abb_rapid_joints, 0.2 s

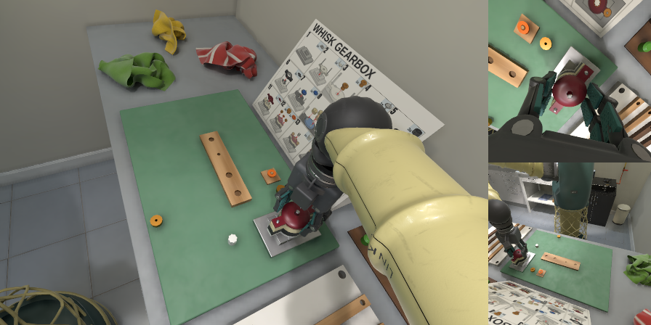R joints 121 49 48 100 108 71 41, 765 -327 924, 0 0 -100, -1 -100 0, 56. Torso joints 586. Base. Camera 498 -362 1361, 49 35 -80, 70 -71 12
MoveAbsJ [121.4,48.8,48.5,99.6,107.8,70.9,41.0], vmax, fine, tool0;
g_MoveTo 56.2;
Set_torso [586.2];
Set_base [0.0,0.0,0.0];

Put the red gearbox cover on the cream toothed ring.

MoveAbsJ [121.1,48.7,48.4,99.6,107.7,70.6,41.1], vmax, fine, tool0;
g_MoveTo 45.2;
